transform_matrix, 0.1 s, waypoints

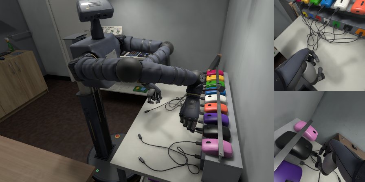R 611 -271 138, 4 -5 -100, -11 -99 4, 0, tips 17 36 106, 18 58 107, 6 44 70, -10 41 61, -21 39 56. L 388 -78 102, 5 -45 -89, -52 -77 36, 10, tips 17 -30 107, 18 -65 108, 6 -44 74, -10 -40 66, -21 -39 59. Base. Camera 598 -841 672, -32 80 -51, 94 33 -8
right matrix: 0.993 -0.111 0.041 0.611 -0.110 -0.993 -0.046 -0.271 0.046 0.042 -0.998 0.138; gripper: 0.000; thumb: 0.017 0.036 0.106; index: 0.018 0.058 0.107; middle: 0.006 0.044 0.070; ring: -0.010 0.041 0.061; little: -0.021 0.039 0.056
left matrix: 0.851 -0.522 0.048 0.388 -0.448 -0.771 -0.452 -0.078 0.273 0.363 -0.891 0.102; gripper: 0.010; thumb: 0.017 -0.030 0.107; index: 0.018 -0.065 0.108; middle: 0.006 -0.044 0.074; ring: -0.010 -0.040 0.066; little: -0.021 -0.039 0.059
base: 0.000 0.000 0.000

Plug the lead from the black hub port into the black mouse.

right matrix: 0.993 -0.112 0.040 0.604 -0.110 -0.993 -0.045 -0.271 0.044 0.040 -0.998 0.147; gripper: 0.011; thumb: 0.018 0.028 0.107; index: 0.017 0.066 0.108; middle: 0.007 0.045 0.071; ring: -0.010 0.040 0.063; little: -0.021 0.040 0.057
left matrix: 0.860 -0.506 0.058 0.386 -0.427 -0.778 -0.460 -0.074 0.278 0.371 -0.886 0.101; thumb: 0.017 -0.029 0.107; index: 0.017 -0.066 0.107; little: -0.021 -0.040 0.059
base: 0.000 0.000 -0.001
